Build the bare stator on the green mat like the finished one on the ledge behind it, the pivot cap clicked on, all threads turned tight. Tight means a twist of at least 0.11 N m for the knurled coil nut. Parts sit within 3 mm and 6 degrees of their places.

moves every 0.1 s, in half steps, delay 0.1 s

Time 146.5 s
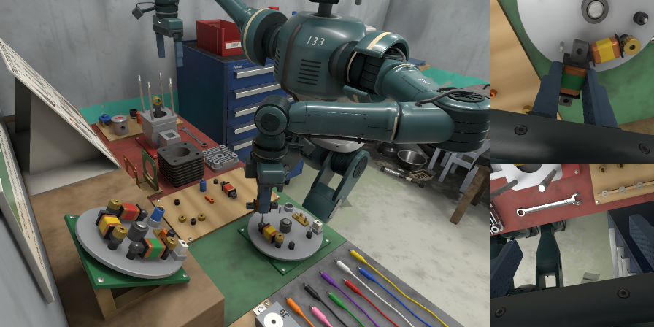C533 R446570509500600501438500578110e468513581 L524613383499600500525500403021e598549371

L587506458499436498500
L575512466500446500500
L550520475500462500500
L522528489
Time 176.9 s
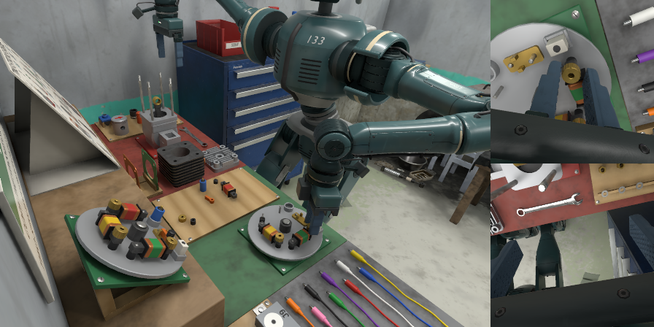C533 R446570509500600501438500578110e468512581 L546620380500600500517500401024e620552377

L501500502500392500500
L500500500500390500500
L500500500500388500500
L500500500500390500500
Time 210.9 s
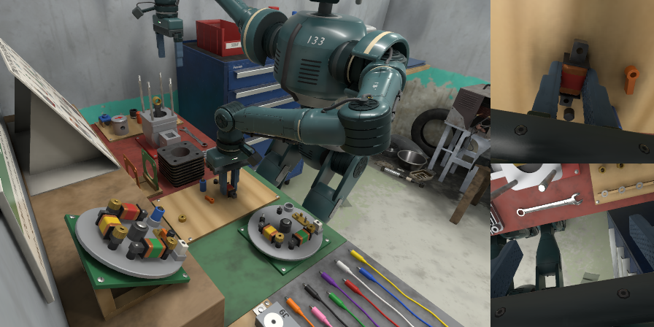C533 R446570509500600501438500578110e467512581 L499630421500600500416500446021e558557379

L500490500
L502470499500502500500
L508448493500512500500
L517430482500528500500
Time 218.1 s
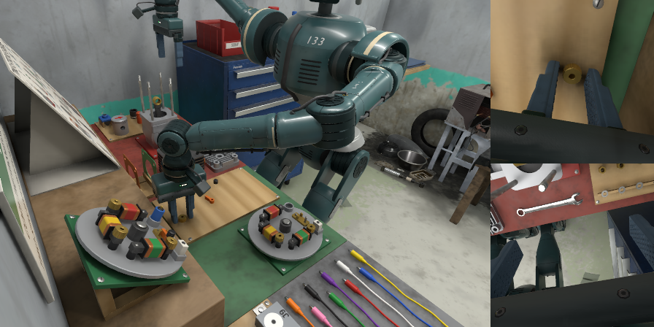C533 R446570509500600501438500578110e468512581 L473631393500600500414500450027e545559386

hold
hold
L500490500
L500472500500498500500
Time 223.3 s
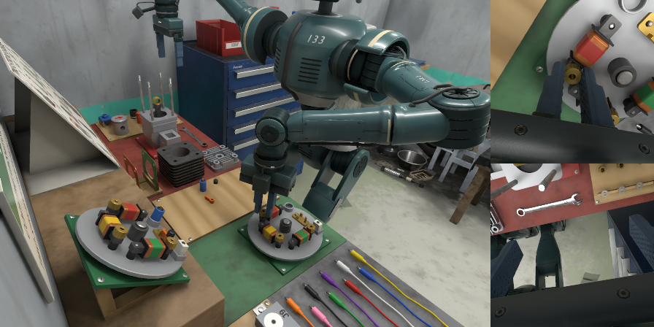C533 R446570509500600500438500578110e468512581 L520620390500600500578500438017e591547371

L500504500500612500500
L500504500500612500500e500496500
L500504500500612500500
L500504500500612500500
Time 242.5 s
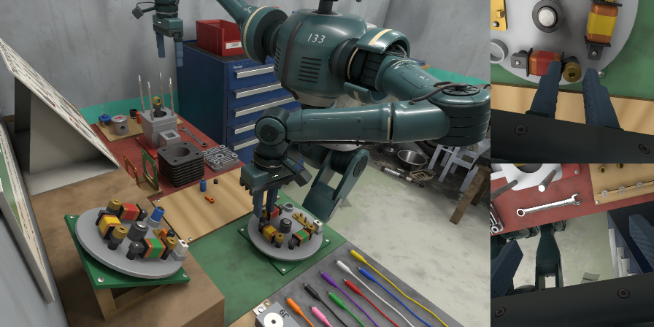C533 R446570509500600501438500578110e467511581 L520620390500600500422500437024e590546371

L500500500500390500500e500496500
L500500500500390500500
L500500500500390500500
L500500500500390500500
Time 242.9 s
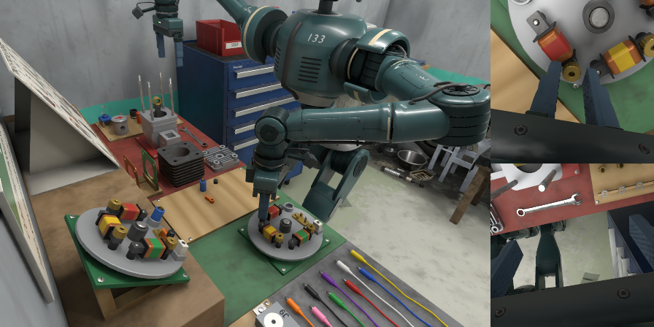C533 R446570509500600501438500578110e467511581 L520620390500600500505500400024e591547371

L500500500500390500500e500498500
L500500500500390500500
L500500500500390500500
L500500500500388500500
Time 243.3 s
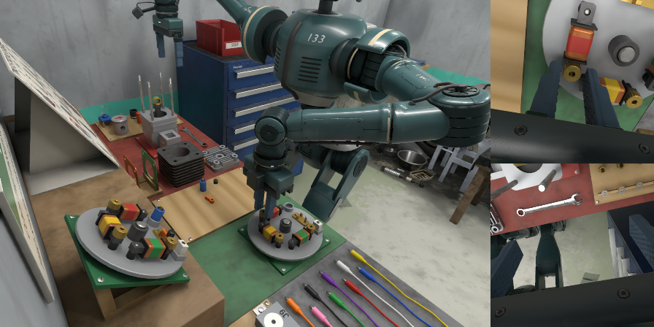C533 R446570509500600501438500578110e467511581 L520620390500600500570500429024e591547371

L500500500500388500500e498498501
L500500500500390500500
L500500500500390500500
L500500500500390500500
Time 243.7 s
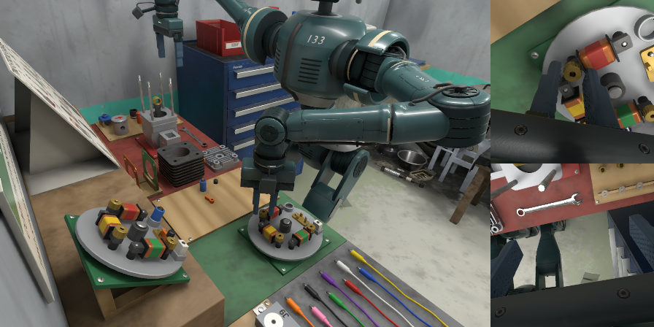C533 R446570509500600501438500578110e468512581 L520620390500600500599500515024e591547371

L500500500500390500500e502498499
L500500500500392500500
L500500500500402500500
L500500500500440500500
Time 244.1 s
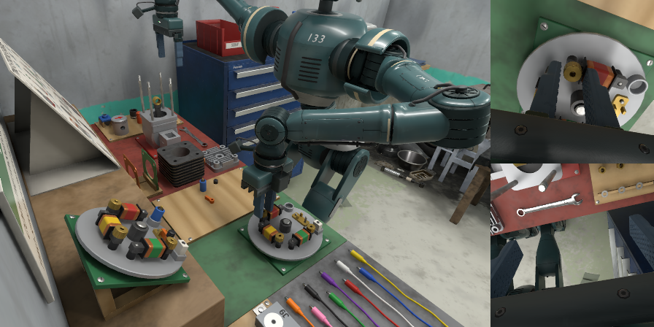C533 R446570509500600501438500578110e467511581 L520620390500600500565500576024e591547371

L500500500500478500500
hold
hold
hold
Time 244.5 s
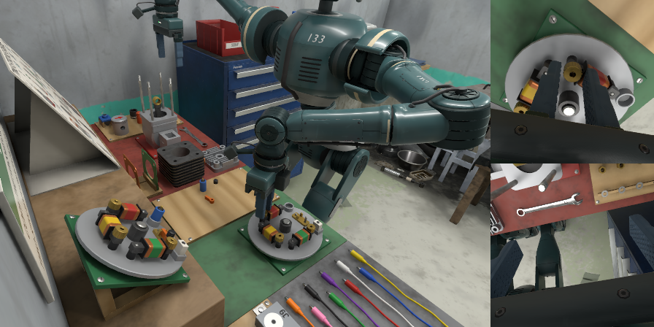C533 R446570509500600501438500578110e467511581 L520620390500600500550500587024e591548371

hold
hold
L500502500
hold
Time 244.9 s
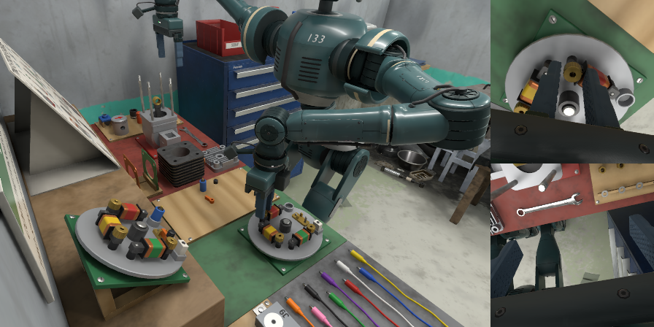C533 R446570509500600501438500578110e467511581 L520620390500600500550500587024e591548371

hold
hold
L500500500500506500476
L500500500500518500500
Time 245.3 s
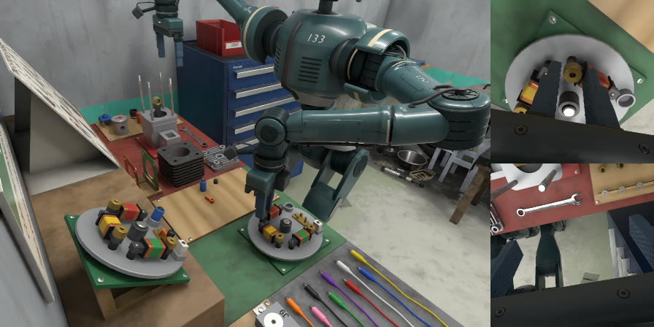C533 R446570509500600501438500578110e467511581 L520620390500600500551500586024e591548371

L500500500500554500500e498494501
L500500500500590500500
L500500500500608500500
L500500500500612500500
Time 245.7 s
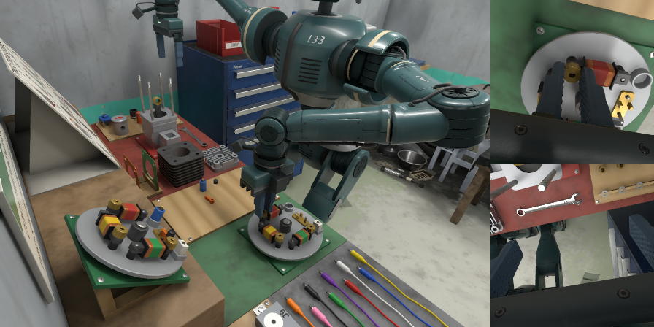C533 R446570509500600501438500578110e467512581 L520620390500600500585500552017e591547371

L500500500500610500500e500494500
L500500500500610500500
L500500500500610500500
L500500500500610500500
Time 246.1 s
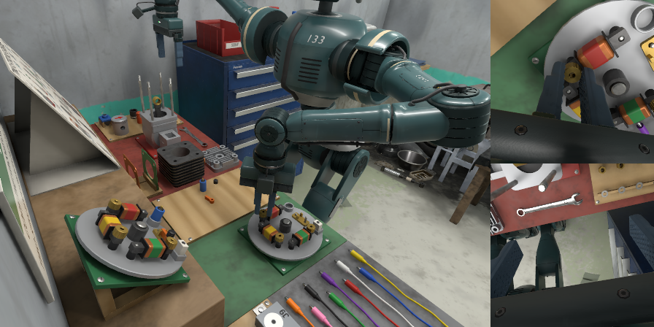C533 R446570509500600501438500578110e467512581 L520620390500600500592500462017e591547371

L500500500500612500500e500494500
L500500500500610500500
L500500500500610500500
L500500500500612500500
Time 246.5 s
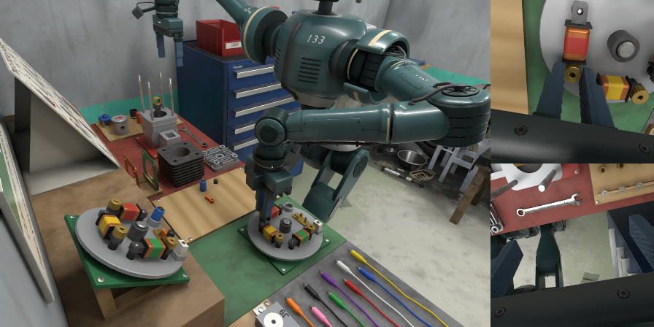C533 R446570509500600501438500578110e467512581 L520620390500600500543500410017e590546371

L500500500500612500500e500496500
L500500500500610500500
L500500500501610502500
L500500500501610502500e504496500
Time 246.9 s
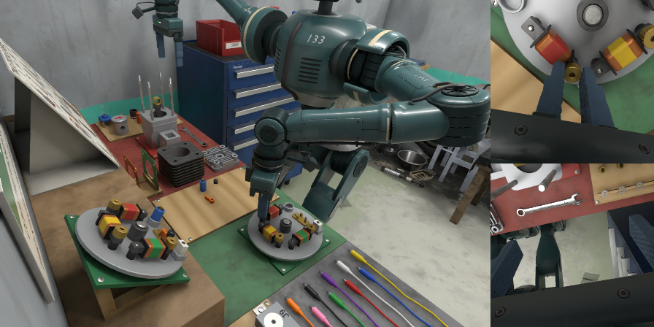C533 R446570509500600501438500578110e467512581 L520620390500600500452500412017e591547371

L500500500500610500500
L500500500498610501500
L500498500498610501500
L500498500500610500500e500494500
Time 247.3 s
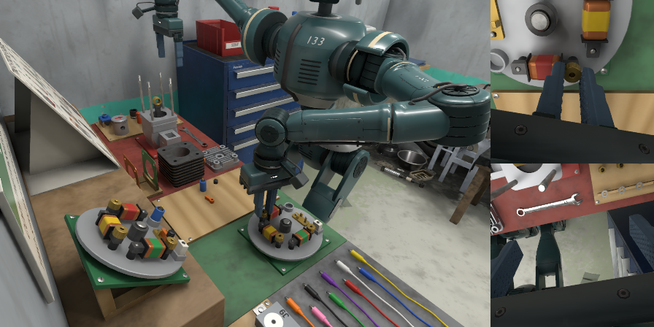C533 R446570509500600501438500578110e468512581 L520620390500600500403500476017e591547371

L500498500500612500500
L500498500500612500500
L500498500500610500500
L500498500498610501500e502496499
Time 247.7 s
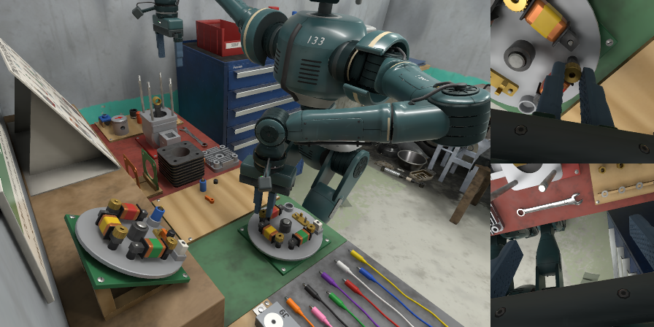C533 R446570509500600501438500578110e468512581 L520620390500600500412500547017e590546371

L500498500498610501500
L500498500500610500500
L500498500500608500500e498496501
L500498500500600500500
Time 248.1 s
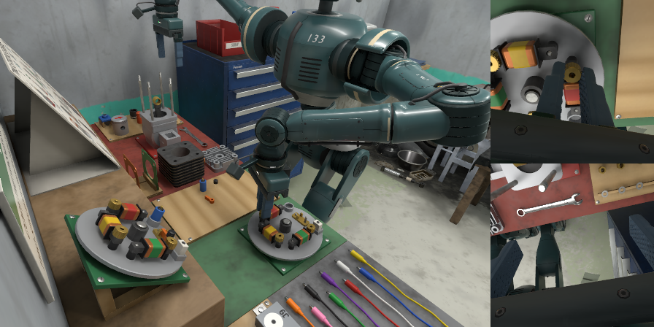C533 R446570509500600501438500578110e467512581 L520620390500600500485500599017e590546371

L500498500500562500500
hold
hold
L500498500500500500500
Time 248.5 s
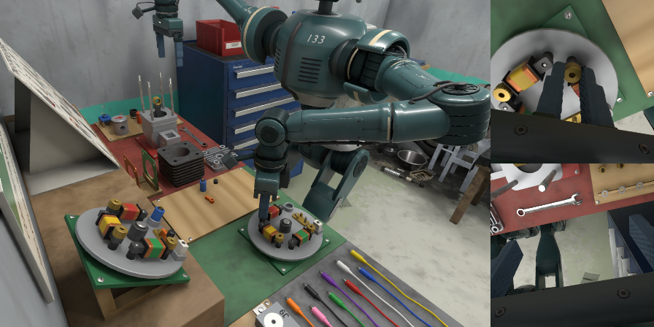C533 R446570509500600501438500578110e467512581 L520620390500600500513500599017e590546371

L500498500500500500510
L500498500500494500507
L502500499500482500500
L502500499500448500500
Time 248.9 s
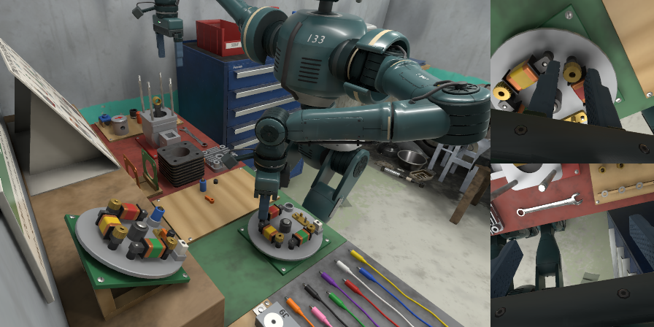C533 R446570509500600501438500578110e467512581 L520620390500600500506500600024e591546371

L500500500500412500500
L500500500500396500500e500498500
L500500500500392500500
L500500500500392500500
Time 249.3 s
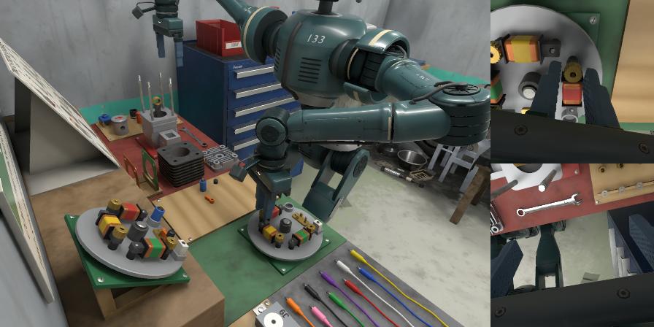C533 R446570509500600501438500578110e467512581 L520620390500600500438500579024e591546371

L500502500502390499500e500496500
L500500500502392499500
L498498501500392500500
L500500500500392500500
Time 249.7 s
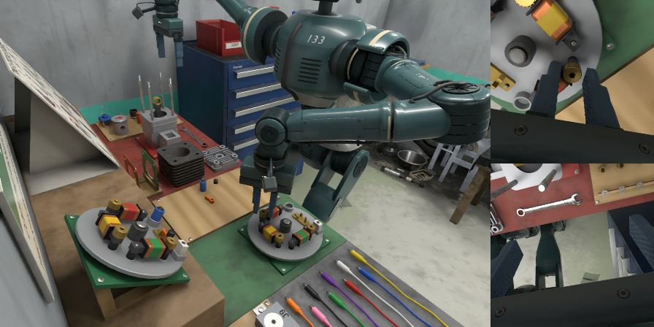C533 R446570509500600501438500578110e467512581 L520620390500600500400500508024e590546371

L500502500500392500500
L500500500500392500500
L500500500500392500500e500496500
L500500500500390500500
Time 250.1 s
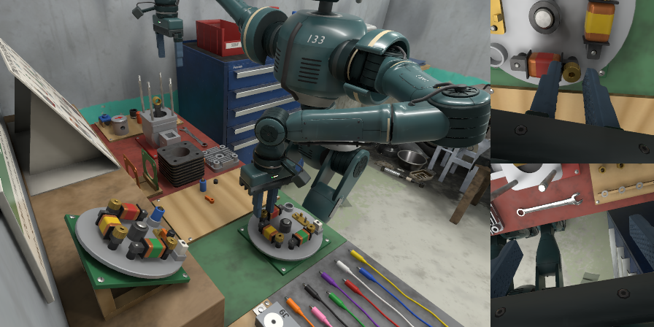C533 R446570509500600501438500578110e467512581 L520620390500600500426500433024e590546371

L500500500500392500500
L500500500500392500500
L500500500500392500500e500500500
L500500500500392500500
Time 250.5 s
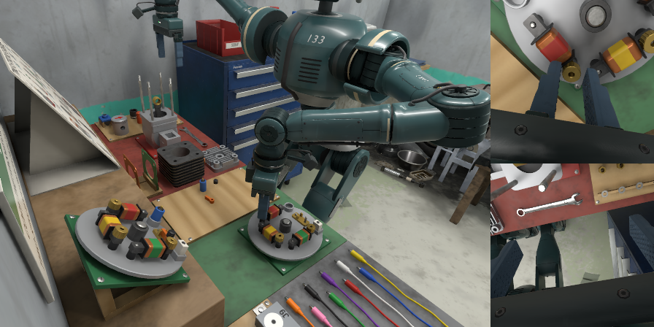C533 R446570509500600501438500578110e467512581 L520620390500600500498500400024e590547371

L500500500500394500500
L500500500500412500500e500498500
L500500500500434500500
L500500500500464500500
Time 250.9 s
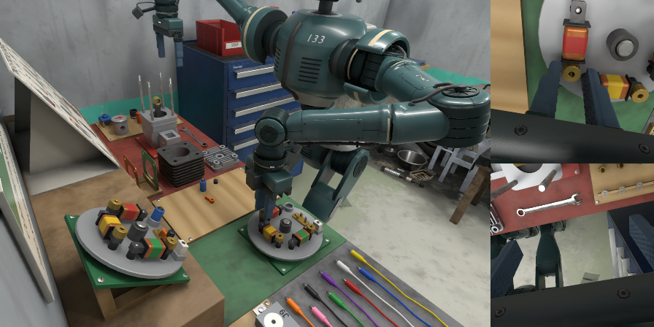C533 R446570509500600501438500578110e467511581 L520620390500600500560500420024e590547371

hold
hold
L501500502500506500476
L501500502500518500500
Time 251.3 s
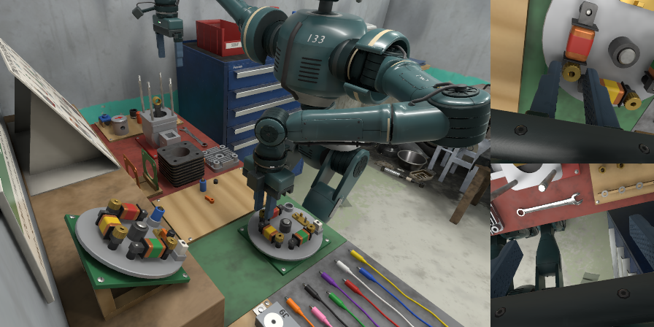C533 R446570509500600501438500578110e467512581 L520620390500600500563500423020e591547371

L500500500500552500500
L500500500500586500500
L500500500500600500500e500494500
L500500500500604500500
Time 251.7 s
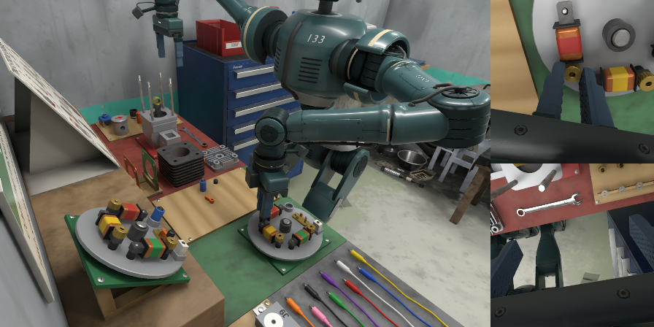C533 R446570509500600501438500578110e467511581 L520620390500600500513500401017e590547371

L500500500500604500500
L500500500500604500500
L500500500500604500500e500496500
L500500500500604500500
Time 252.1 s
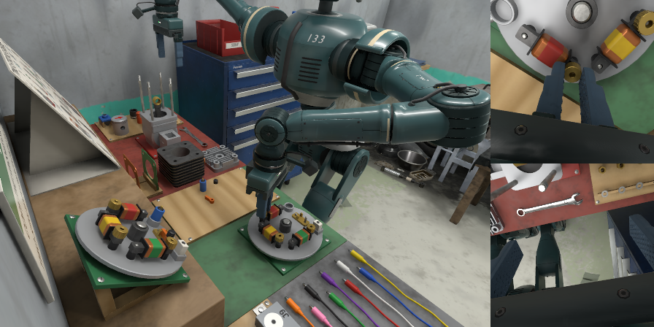C533 R446570509500600501438500578110e467511581 L520620390500600500447500415017e590547371

L500500500500606500500
L500500500500606500500
L500500500500604500500e500496500
L500500500500604500500
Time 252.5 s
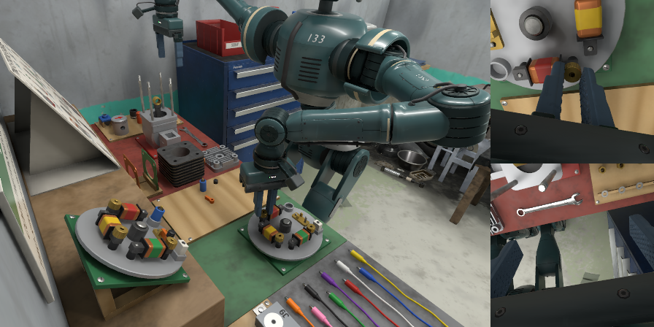C533 R446570509500600501438500578110e467511581 L520620390500600500403500478017e590547371

L500500500500606500500
L500500500500606500500
L500500500500606500500e498494501
L500500500500604500500
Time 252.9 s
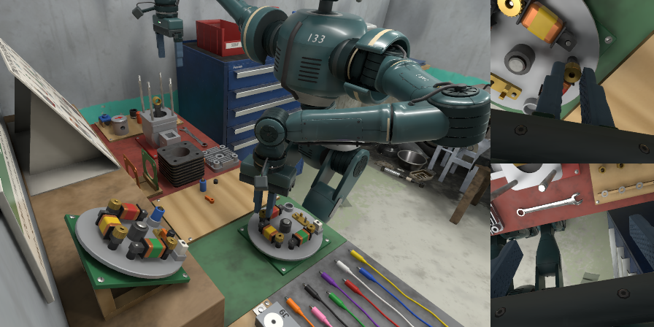C533 R446570509500600501438500578110e467511581 L520620390500600500415500553017e590547371

L500500500500604500500
L500500500500602500500
L500500500500588500500
L500500500500568500500e500494500
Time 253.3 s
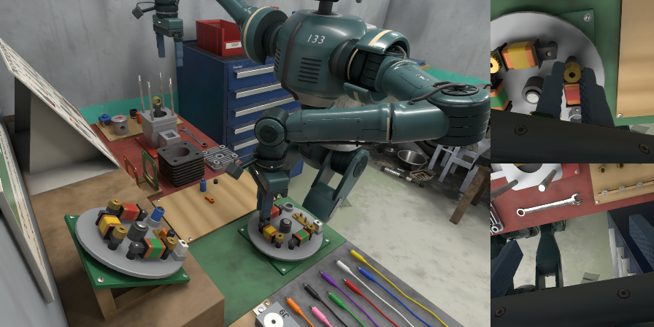C533 R446570509500600501438500578110e467512581 L520620390500600500482500598017e590546371

L500500500500548500500
L500500500500534500500
L500500500500522500500
L502500499500512500500
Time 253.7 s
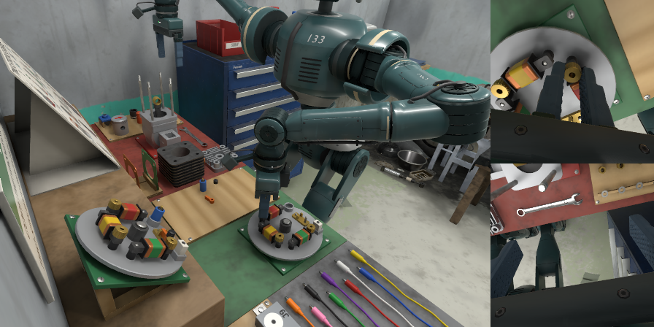C533 R446570509500600501438500578110e467512581 L520620390500600500509500600017e590546371

L500500500500506500500
hold
hold
L500500500500502500510
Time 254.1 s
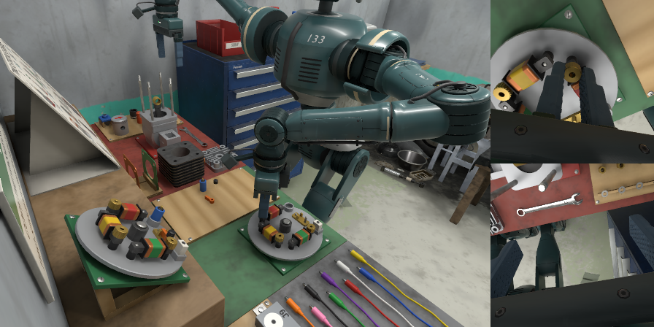C533 R446570509500600501438500578110e467512581 L520620390501600500512500599017e590546371

L500500500500502500507
hold
hold
hold
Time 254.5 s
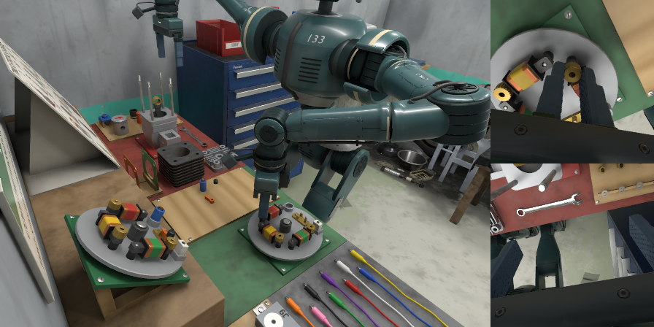C533 R446570509500600501438500578110e467512581 L520620390501600500513500599021e590546371

hold
L498494501500496500500
L494484502500488500500
L488480507501470502500
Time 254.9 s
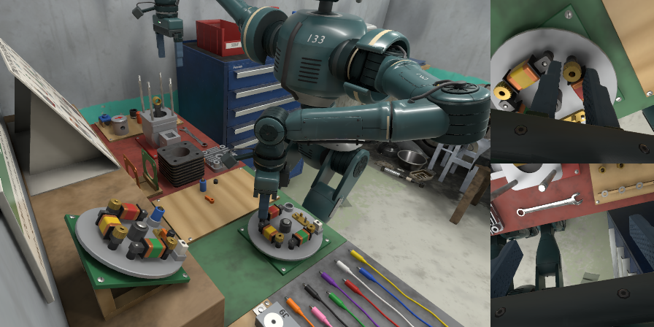C533 R446570509500600501438500578110e467512581 L520619390501600500509500600024e590545371

L478486515500446500500
L470494521500428500500
L465498525500418500500e458494504
L463500526500414500500e455492505
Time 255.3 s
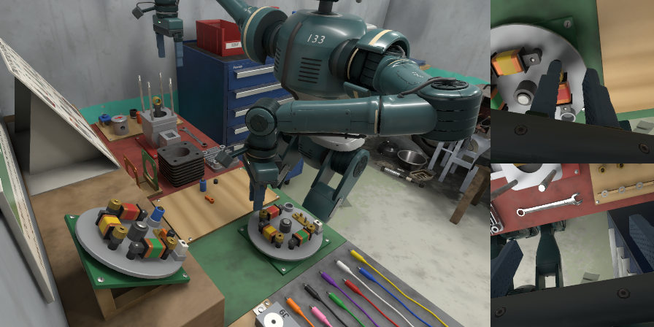C533 R446570509500600501438500578110e467512581 L514617394500600500459500591024e583544372

L462500524500412500500e457492506
L462500524500412500500
L463498526500412500500
L463500526501410502500
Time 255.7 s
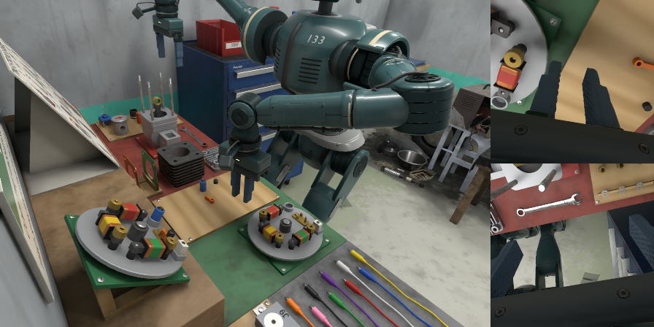C533 R446570509500600501438500578110e467512581 L505617400500600500412501547024e573543374

L462500524501410502500
L462500524500412500500
L463500526502412499500
L463502526500412500500e457494517
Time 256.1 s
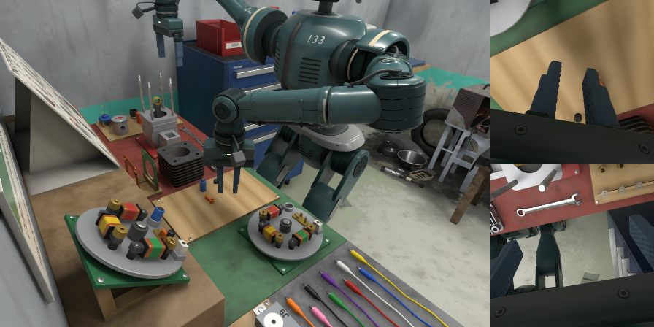C533 R446570509500600501438500578110e467512581 L498617404500600500401500490024e566544376

L464506523500414500500
L468512522501422502500
L473524518501436502500
L481530512500458500500
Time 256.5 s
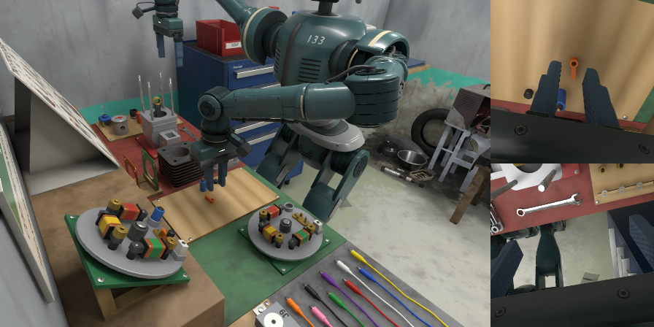C533 R446570509500600501438500578110e468512581 L490620410500600500428500431024e556545380

L491530506500480500500
L498522501
L500510500500498500500
hold
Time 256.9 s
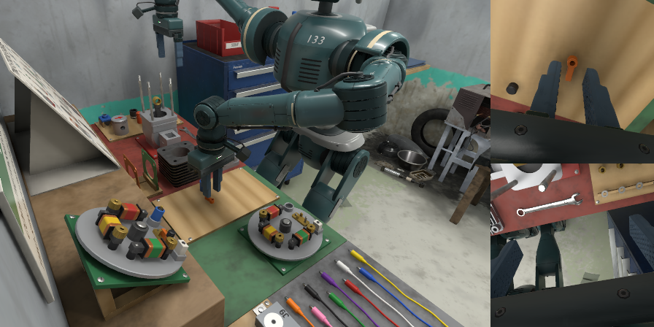C533 R446570509500600501438500578110e468512581 L489624410500600500435500424024e554547381

hold
hold
L501506497
L501512497500502500500
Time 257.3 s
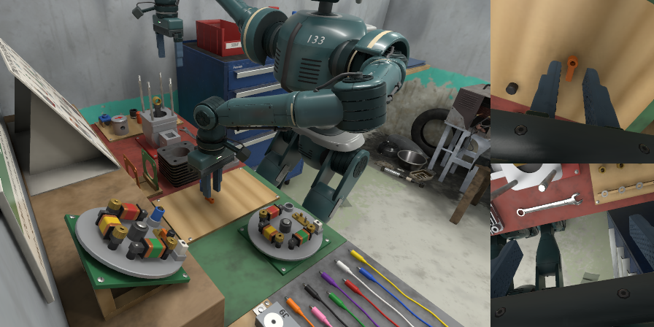C533 R446570509500600501438500578110e468512581 L489625410500600500435500424024e554547381

L500518500
L500520500
L500522500
L500522500
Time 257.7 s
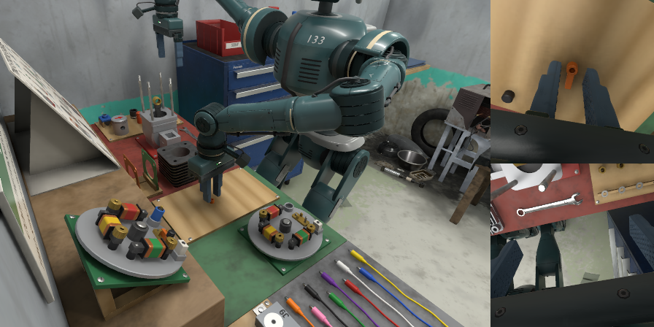C533 R446570509500600501438500578110e468512581 L489629410500600500434500425024e553550381

L500516500
L499508498
L498504501
hold
